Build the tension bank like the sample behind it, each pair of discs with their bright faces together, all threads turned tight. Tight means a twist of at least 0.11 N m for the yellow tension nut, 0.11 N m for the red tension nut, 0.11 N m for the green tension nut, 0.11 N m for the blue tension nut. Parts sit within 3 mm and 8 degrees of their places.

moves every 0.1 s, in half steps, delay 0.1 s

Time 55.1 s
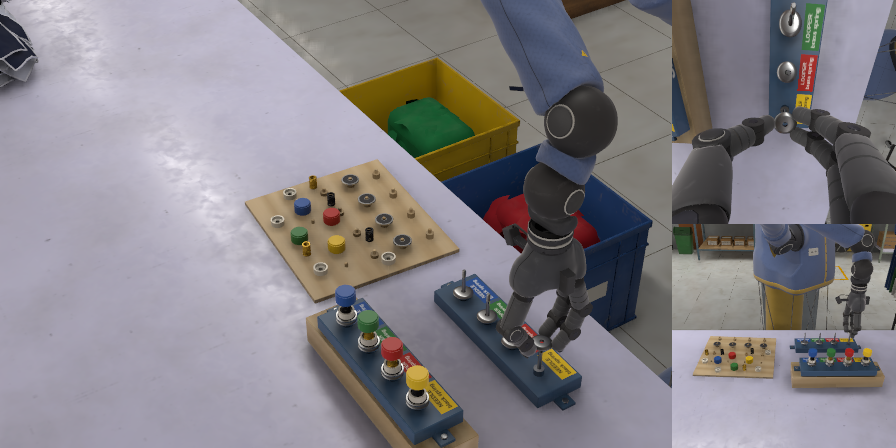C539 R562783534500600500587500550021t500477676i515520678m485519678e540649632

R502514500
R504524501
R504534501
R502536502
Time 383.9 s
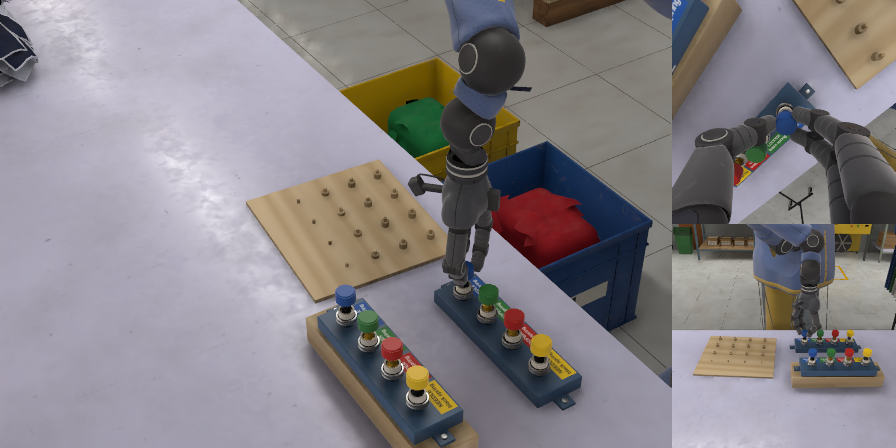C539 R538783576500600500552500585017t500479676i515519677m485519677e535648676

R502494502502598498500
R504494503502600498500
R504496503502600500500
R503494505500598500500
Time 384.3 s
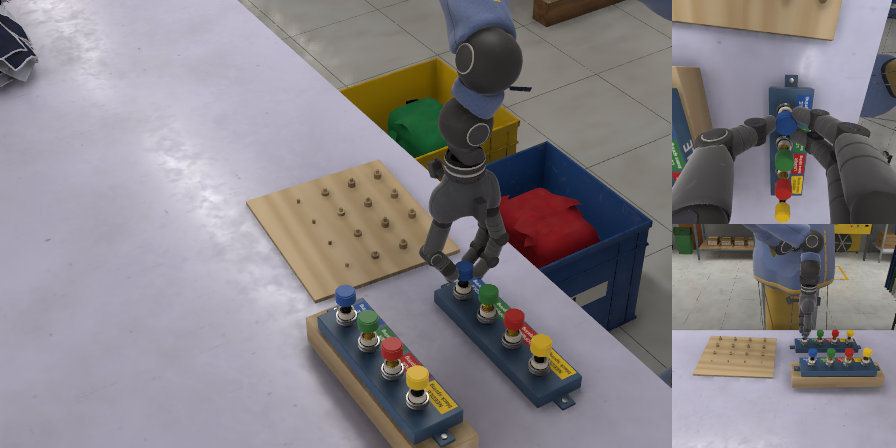C539 R537783576500600500596500529017t500479676i515519677m485519678e533652677

R504494503500598500500
R505496503500600500500
R505496503502600500500
R505496503502600500500t500517493i500488496m500488495
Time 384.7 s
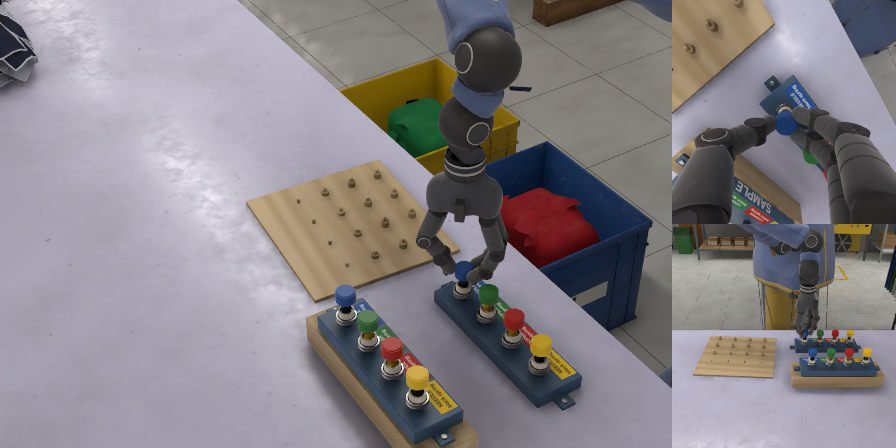C539 R537783577500600500591500459017t500479676i515519677m485519678e531656679

R505496503500598500500t500519493i500487496m500487495e486528507
R505494503500600500500t500516494i500489497m500488496
R505496503500600498500t500518492i500488495m500487495
R506496501500600498500t500519492i500487495m500486495
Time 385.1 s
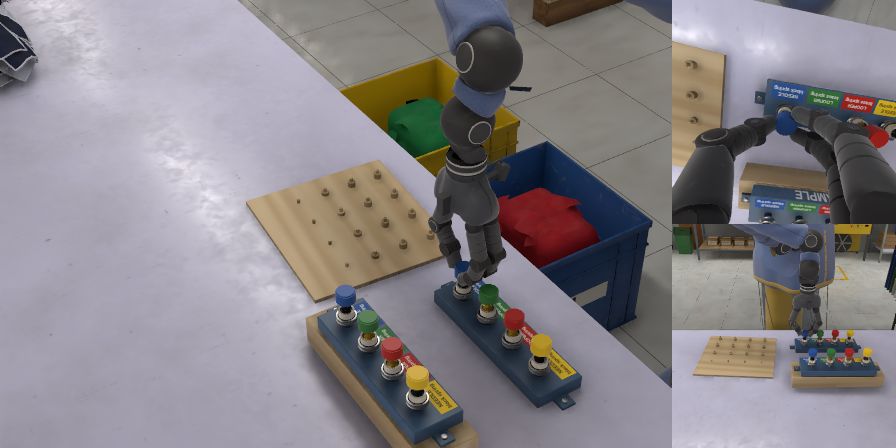C539 R538783577500600500542500409017t500480676i515519678m485519678e529660681

R506496499500600500500
R504496499502602500500e487526502
R504496499502602500500
R500496500502596500500i500490496m500482493
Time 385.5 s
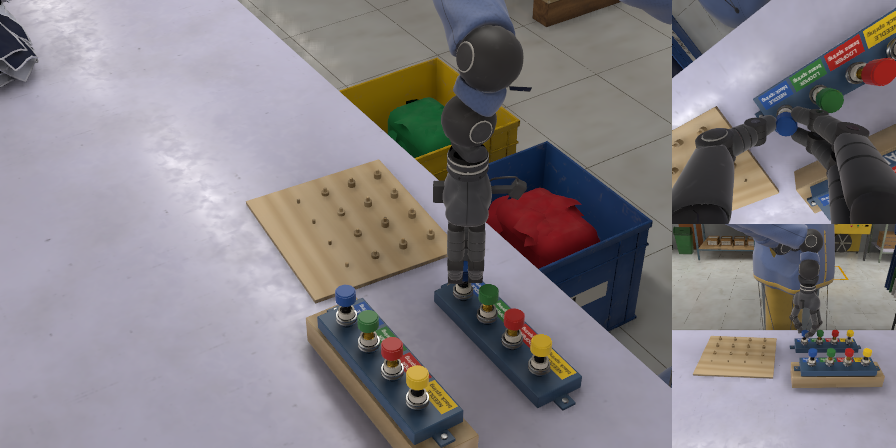C539 R539783577500600500472500404017t500480676i515516677m485522678e527664681

R498496502500576500500
R498494502500552500500i500494498m500480493
R497494504500526500500
Ri500497498m500479492
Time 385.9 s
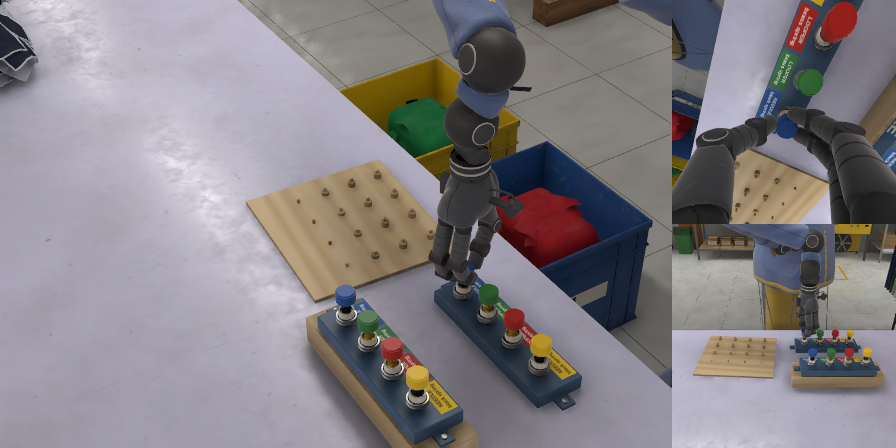C539 R540783576501600500431500427015t500481676i515513676m485523678e526666681

R495494505500504502500
hold
hold
Rt500512495i500498499m500485495
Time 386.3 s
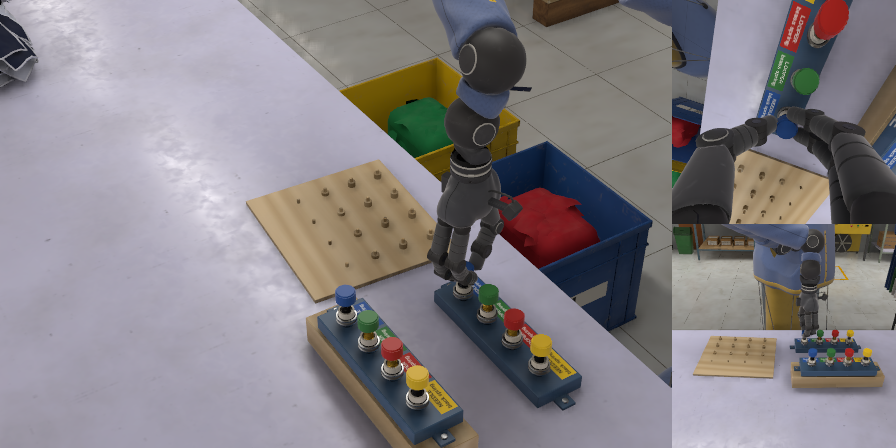C539 R540783576500600500431500428015t500480676i515513676m485523679e526666681

Rt500504499i500499500m500495499
Rt500499500i500501500m500501500
Rt500498500i500502500m500502500
Rt500497500i500502499m500504500
Rt500496500i500504499m500505500
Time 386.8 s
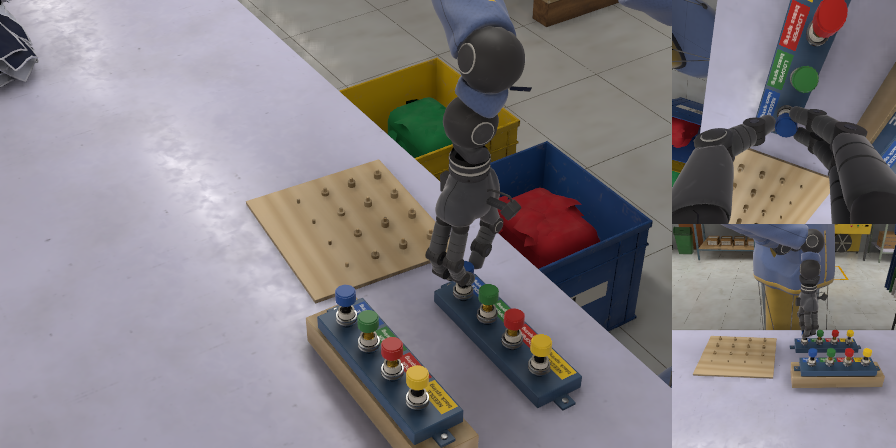C539 R539783577500600500430500429021t500477676i515517677m485525679e526666681

Rt500495500i500509500m500503500
Ri500510500m500500499
Ri500509500
Ri500505501
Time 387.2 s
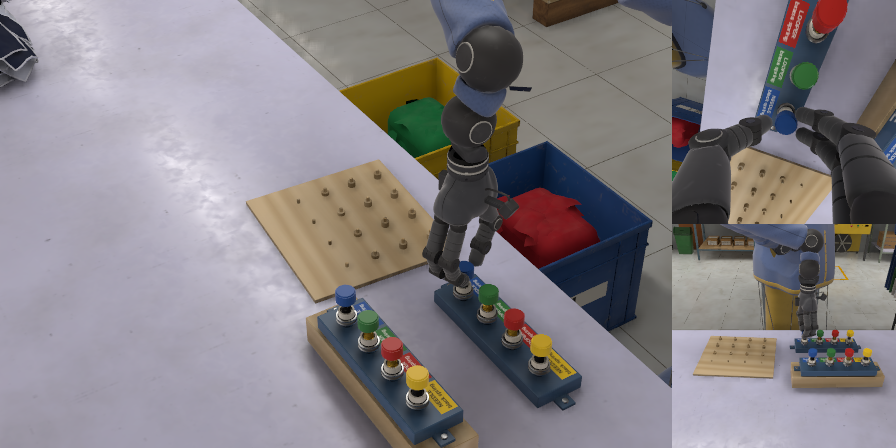C539 R538783577500600500430500429032t500472676i515527677m485527678e526666682

Ri500500501
hold
hold
hold
R504466501e516466503
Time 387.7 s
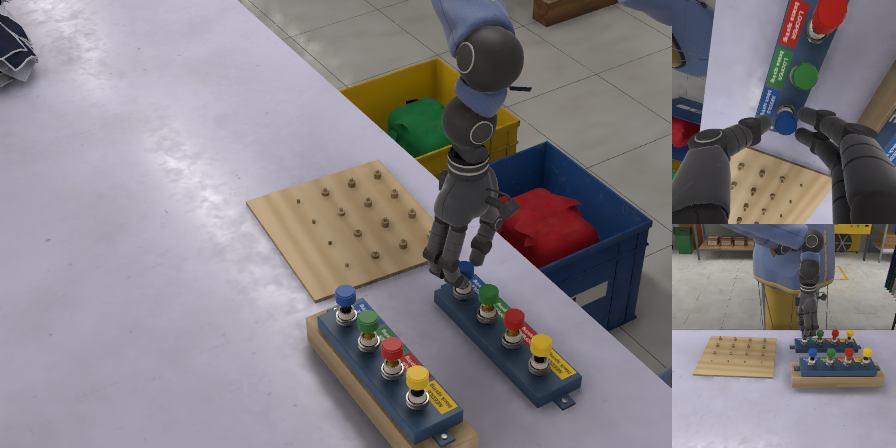C539 R539783577500600500430500429032t500472676i515527678m485526678e526665681

R504434501t500495500i500504500m500505500e529442508
R511408504t500487500i500513500m500513500e533440517
R520404510t500482500i500518500m500519500e543432521
R529408518i500515500m500515500e544434525
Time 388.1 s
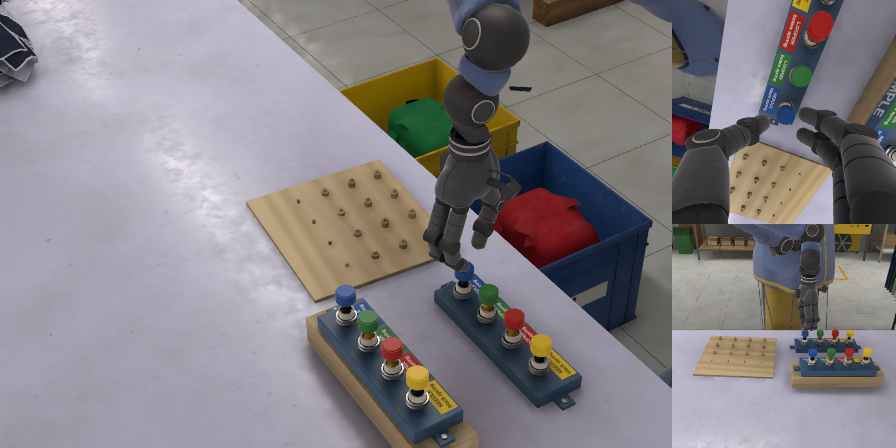C539 R540770577500600500430499429047t500464677i515534678m485534678e534652684

R538416522e537450530
R540434522e534458525
R535452519e537454518
R524466513t500499500e528466512
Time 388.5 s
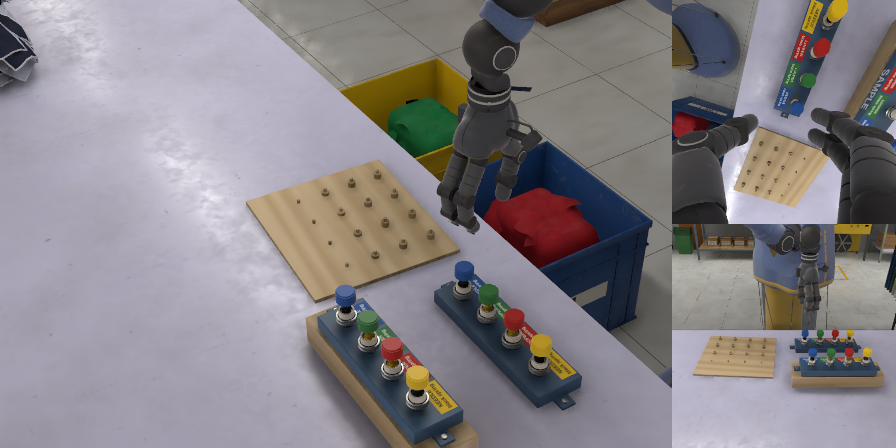C539 R547753582499600500430499429069t500454676i515545678m485545678e543640690

R519478508e513486509
R509488504e501500504
Re496504501
hold
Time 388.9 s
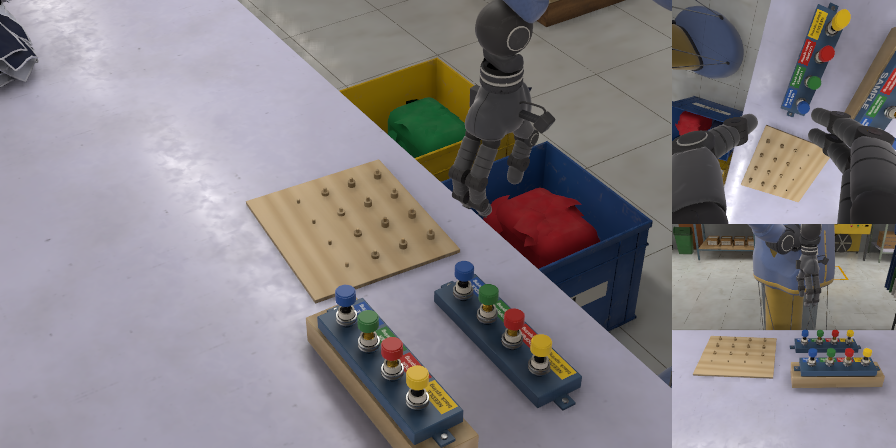C539 R549750583500600500430500429070t500453676i515545678m485545678e545638691

hold
hold
hold
hold
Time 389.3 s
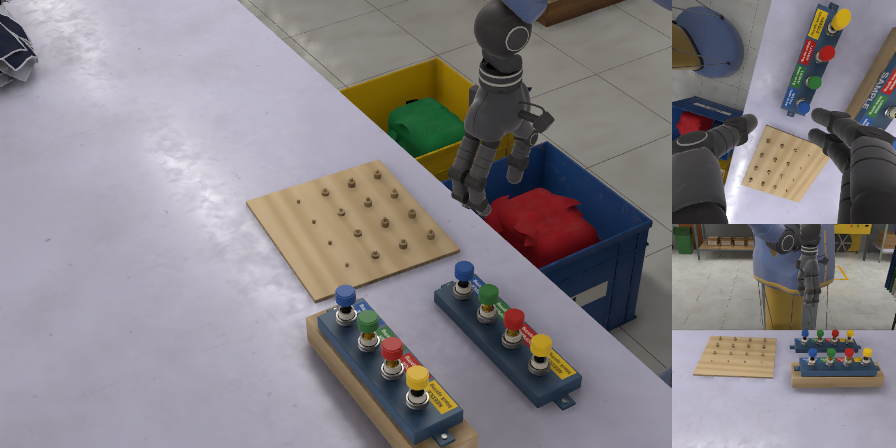C539 R549750583500600500430500429070t500453676i515545678m485545678e545638691

hold
hold
hold
hold
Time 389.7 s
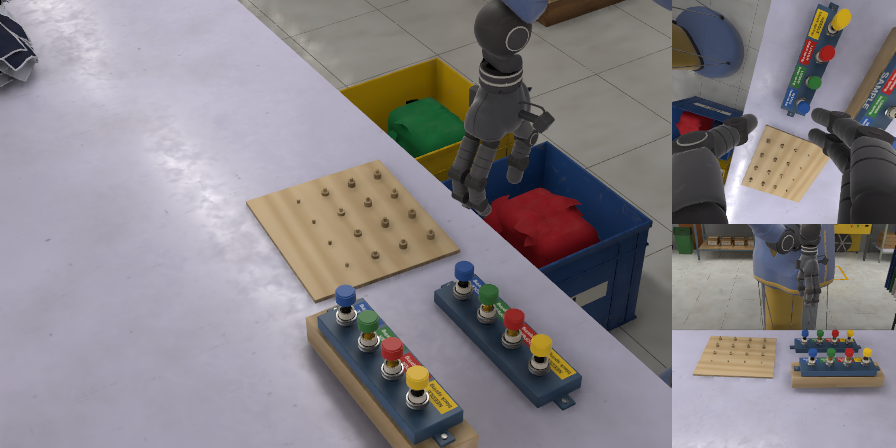C539 R549750583500600500430500429070t500453676i515545678m485545678e545638691

hold
hold
hold
hold
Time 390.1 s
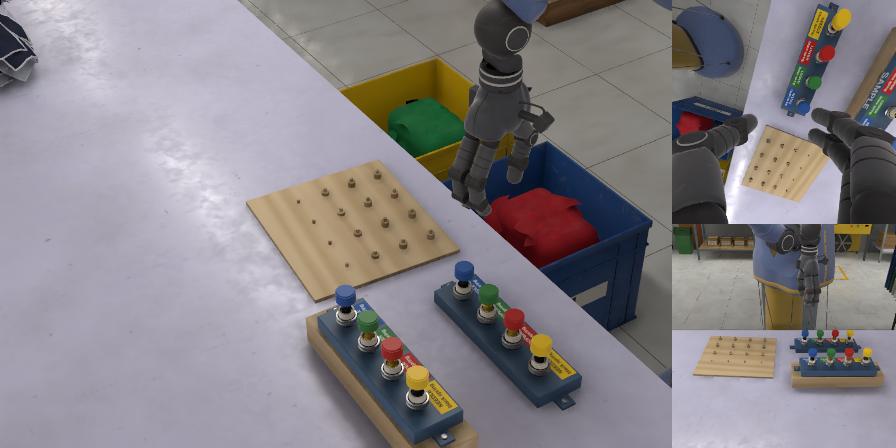C539 R549750583500600500430500429070t500453676i515545678m485545678e545638691

done
